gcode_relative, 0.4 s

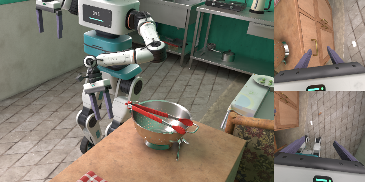R 367 -126 1117, 0 0 -100, 0 -100 0, 128. L 492 338 853, 19 46 -87, 4 -88 -46, 70. Camera 1371 1025 1597, -76 -45 -47, -54 84 7

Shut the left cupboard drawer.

M2
